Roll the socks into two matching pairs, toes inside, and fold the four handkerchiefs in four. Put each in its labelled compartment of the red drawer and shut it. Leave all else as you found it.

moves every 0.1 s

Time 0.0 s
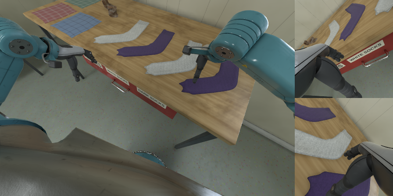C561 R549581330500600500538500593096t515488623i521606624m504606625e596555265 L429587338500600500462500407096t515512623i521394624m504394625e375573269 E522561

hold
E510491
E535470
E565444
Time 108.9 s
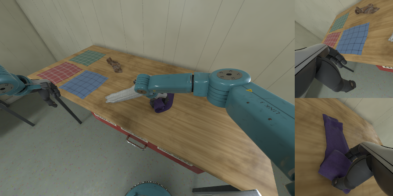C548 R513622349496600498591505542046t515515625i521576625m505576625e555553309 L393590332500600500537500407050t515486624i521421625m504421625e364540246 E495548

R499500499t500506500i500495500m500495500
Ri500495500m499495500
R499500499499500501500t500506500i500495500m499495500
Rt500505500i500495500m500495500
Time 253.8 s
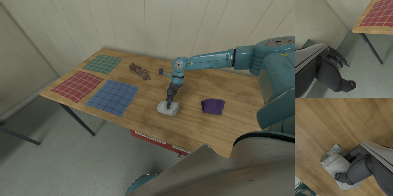C550 R525616334477549416513587547019t515529625i521563625m504563625e589541324 L362591284500600500571500429050t515486624i521421625m504421625e369540194 E472550

R501502504488499503500
R501504505488499503500
R501505506489499503500
R501505506491499502500e484505507
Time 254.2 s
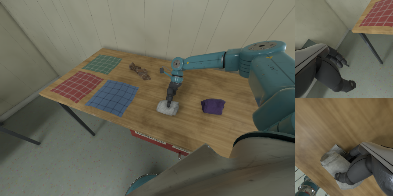C550 R526617335476532408508595531018t515529625i521563625m504563625e583545327 L362591284500600500571500429050t515486624i521421625m504421625e369540194 E472550

R501504505493500501500e488505505
R501502503496500501500e493504503
hold
hold
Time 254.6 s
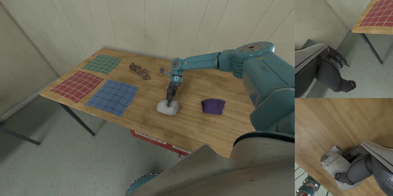C550 R526617337476525406506597525018t515529625i521563625m504563625e580546328 L362590284500600500571500429050t515486624i521421625m504421625e369539194 E472550

hold
hold
hold
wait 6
R500496502503500499500
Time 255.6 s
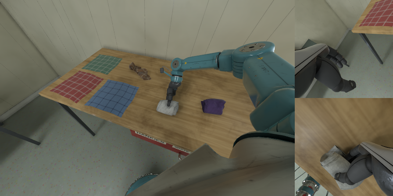C550 R526617337476526406506597525018t515529625i521563625m504563625e580546328 L362590284500600500571500429050t515486624i521421625m504421625e369539194 E472550

R501493504506500498500t500502499i500499500
R501494505508500498500t500500499i500501500m500502500
R501497504508500498500t500499499i500502500
R501498504509500498500t500498500i500504500m500504500
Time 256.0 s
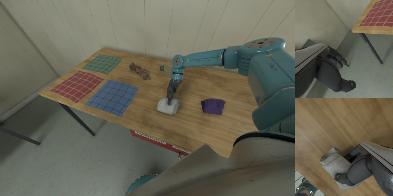C550 R527616339477538410509593536022t515528624i521565626m504565625e583543327 L362590284500600500571500429050t515486624i521421625m504421625e369539194 E472550

R501498504510500498500m501503500
R501498503510500498500t500498500i500503500m501504500
R501499503510500497500t500497500i500503500
R500499503511500497500i500501500
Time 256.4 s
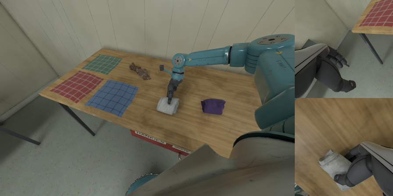C550 R527616340479552417513586550029t515525624i521569626m505569625e586540326 L362590284500600500571500429050t515486624i521421625m504421625e369539194 E472550

R500499503511500497500i500501500
R500498502512500497500
R501499502512500497500t500499500i500501500m499501500
R501499502512500497500
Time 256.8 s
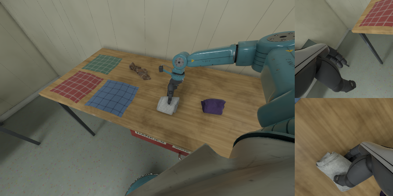C550 R527616342482566427516575564032t515524624i521570626m504570625e589537324 L362590284500600500571500429050t515486624i521421625m504421625e369539194 E472550

R500499502512500497500t500498500i500502500m500502500
R500499502512500497500i500501500
R501499502512500497500i500501500
R501499502513500497500m500501500
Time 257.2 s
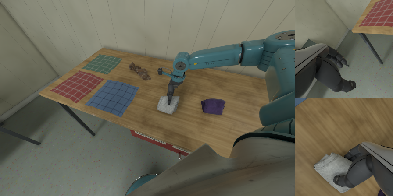C550 R528616343485579441520561577035t515522624i521572626m504572626e592536322 L362590284500600500571500429050t515486624i521421625m504421625e369539194 E472550

R501501501512500497500t500499500i500501500m500501500
R500502501512500497500
R500502502512500497500t500499500i500501500m500501500
R500502502512500497500
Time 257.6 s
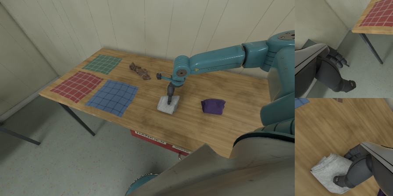C550 R528617345489589456522545586037t515521624i521573626m504573626e593536322 L362590284500600500571500429050t515486624i521421625m504421625e369539194 E472550

R501502502511500497500t500499500i500501500m500501500
R500502501511500497500
R500501500511500497500t501498500i500502500m500501500e497498502
R500500499510500498500m500502500
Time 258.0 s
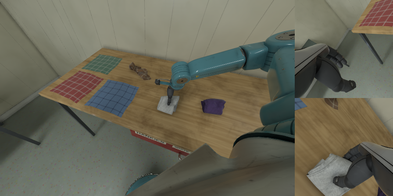C550 R528618346493596471524530593040t515520624i521574626m504574626e592536322 L362590284500600500571500429050t515486624i521421625m504421625e369539194 E472550

R500498499510500498500
R500492499509500498500t500495500i500505500m500505500
R500484498508500498500t500498500i500502500m500501500
R500478498508500498500t500493500i500506500m500506500
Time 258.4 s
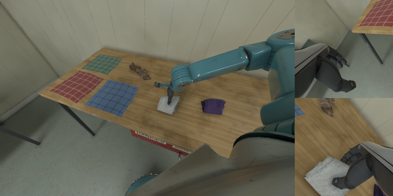C550 R528613346495599484524516596046t515516625i521578626m504578626e592535322 L362590284500600500571500429050t515486624i521421625m504421625e369539194 E472550

R500477499507500498500t500494500i500506500m500506500
R500485500504500498500
hold
R499500499
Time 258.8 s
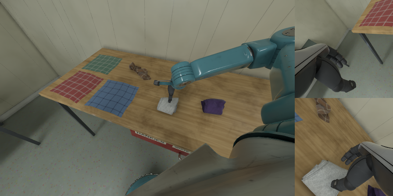C550 R528608346497599489525511596058t515511625i521583626m504583626e593533321 L362590284500600500571500429050t515486624i521421625m504421625e369539194 E472550

Rt500499500
R500500500
hold
hold
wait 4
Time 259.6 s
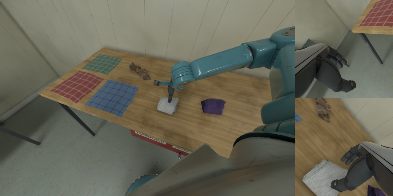C550 R528608346497599489525511596059t515510625i521583626m504584626e593533322 L362590284500600500571500429050t515486624i521421625m504421625e369539194 E472550

R495497498501504498500
R490493496502508496500
R486491496502510495500
R485491496502511495500e468491515
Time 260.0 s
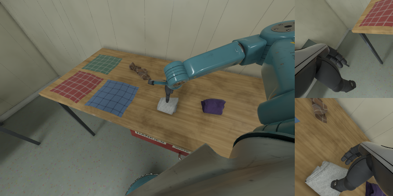C550 R525605344501600491534508594059t515510625i521583626m504584626e585532326 L362590284500600500571500429050t515486624i521421625m504421625e369539194 E472550

R485492495502512494500e462490515
R485492494502512493500
R484493494502513493500
R484493493502514493500
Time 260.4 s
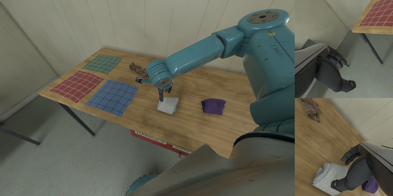C550 R519602342509599494551501586059t515510625i521583626m504584626e569528331 L363590284500600500571500429050t515486624i521421625m504421625e369539193 E472550

R485496492502515493500e457494506
R485497493502515492500e456489503
R486498493499514493500e460489500
R488500493495514494500e468493499
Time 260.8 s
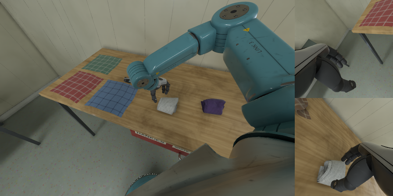C550 R513601339518598492568493573059t515510625i521583626m504584626e551525333 L362591284500600500571500429050t515486624i521421625m504421625e369540194 E472550

R489501493492514494500e472495498
R488502494491514494500e474496497
R488503493490514495500e476500497
R489505492490514495500
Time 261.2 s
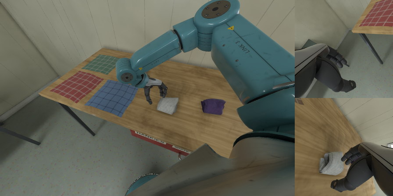C550 R508601336523594475582495557059t515510625i521583626m504584626e540524333 L362590284500600500571500429050t515486624i521421625m504421625e369540194 E472550

R490506493490514495500e481509498
R491506493490513495500e481507497
R492507492491513496500e482508497
R493509492491512496500e485513498
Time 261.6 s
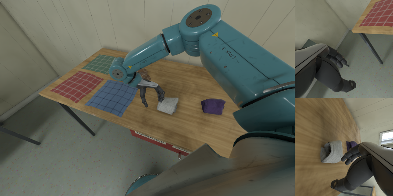C550 R504604332523588458591496540059t515510625i521583626m504584626e532528332 L362591284500600500571500429050t515486624i521421625m504421625e369540194 E472550

R494509493492512496500e489517499
R495510493492512496500
R495510493492511496500
R496510494493510496500
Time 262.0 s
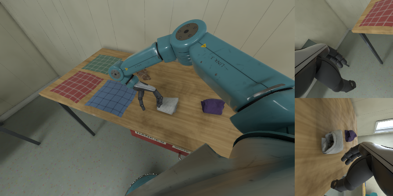C550 R501608328519580443597494524059t515510625i521583626m504584626e527535331 L362591284500600500571500429050t515486624i521421625m504421625e369540194 E472550

R497510494494509496500
R498509495494507497500
R499506497496504499500
R500502499499502500500
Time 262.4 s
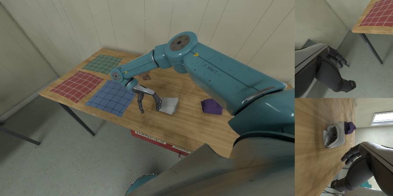C550 R500611326516575435599492515059t515510625i521583626m504584626e525541330 L362591284500600500571500429050t515486624i521421625m504421625e369540194 E472550

hold
R500500500
R499498500 L501500500
R500485500 L504500502500501500500
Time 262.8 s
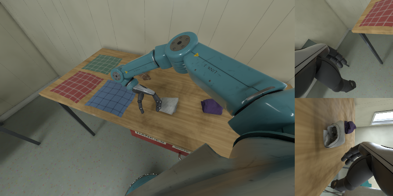C550 R500611326516575435599492514059t515510625i521583626m504584626e525541330 L363591284500600500571500429050t515486624i521421625m504421625e369540194 E472550

R500472500500499500500e503476501 L507500504
R500474500501497501500e502475500 L510501506500501500500
R499483499501494502500i500501500m500499500 L511501507500502500500
R499490500501491504500i500500499 L512501507500502500500
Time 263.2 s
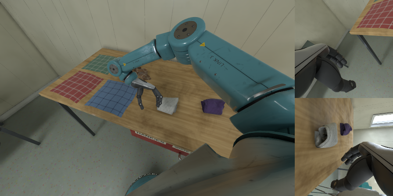C550 R500601325517576437598493519059t515510625i521584626m504583626e527532330 L366591286500600500569500428050t515486624i521421625m504421625e369540196 E472550

R499494500502489505500t500501500i500499500 L512500507500502500500
R499495500502487505500 L513500507500502500500
R498495500502486505500 L514501508501502500500
R497494501503485506500 L514501508501502500500
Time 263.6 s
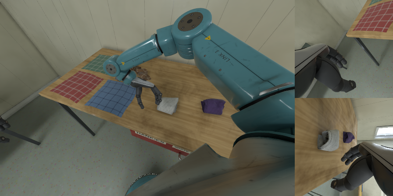C550 R500599326523579443593500536057t515511625i521583626m504583626e528528330 L372591289500600500567500426050t515486624i521421625m504421625e368540200 E472550

R497495501503485507500 L515501508500503500500
R497495501503484507500t500501500 L516501509500503501500
R496496501503484507500t500500499 L516501509500502501500
R495496502503484507500t500504500i500498500m500498500 L516500509500502500500
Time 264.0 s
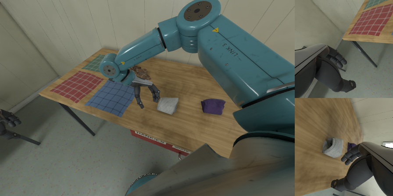C550 R498597327527584453582506557057t515511624i521583626m504583626e530523330 L378591293499600500564501423050t515486624i521421625m504421625e368541205 E472550

R495496503502483507500t500501500i500499500m500499500 L516500509500503500500
R495496503503483507500e504487498 L516501509501503500500
R494496503503483507500 L517501510501503500500
R493496504503483507500 L517501510500503500500e501498515
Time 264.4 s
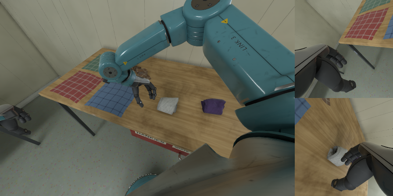C550 R496595328528589463564511576054t515513624i521582626m504582626e532518329 L385591297499600501561502421050t515486624i521421625m504421625e369542210 E472550

R493496505503483507500t500501500m500499499 L517501510500503500500
R493497505503483508500i500499500 L517500509500502500500
R492497505503483508500t501500500i500500499 L517501509500502500500
R491498505503483507500t500501500i500499500 L517501510500503500500
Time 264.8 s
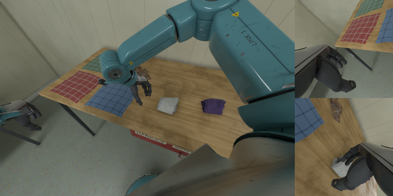C550 R493594331526593474541513590053t515513624i521581626m504581625e536515329 L393591301499600501558502419050t515486624i521421625m504421625e369541217 E472550

R491498506503483507500 L516501510500503500500
R491498506503483508500i500499500m500499500 L516501509501503500500
R491498507503483508500m500500501 L516501509501503500500
R490499507504483507500t500504500i500497500m500499500 L516500509
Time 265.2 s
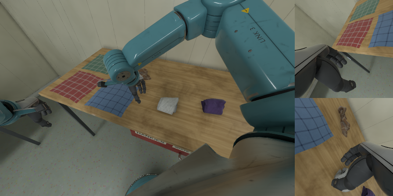C550 R489593334521597485515512598052t515514624i521580625m504580625e540513330 L400592305499600502554502416050t515486624i521421625m504421625e371542223 E472550

R490499508503484507500t500501500i500499500 L515500509500502500500t500499500
R490499508503484507500m500499500 L516501509500503500500i500501500m500501500
R490499507503485507500 L516501509500503500500e505498514
R490500507503486506500 L514501508501502501500
